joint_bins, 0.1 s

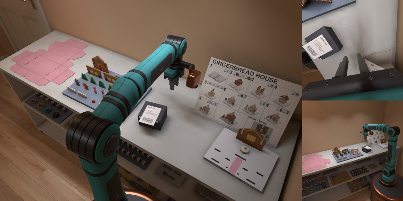R joints 13 -2 100 -1 81 98, 624 -135 173, -1 -1 -100, 93 -37 0, 28. Camera -227 -277 959, 66 21 -72, 25 -97 -5

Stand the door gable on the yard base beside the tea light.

119 131 125 128 128 136 65
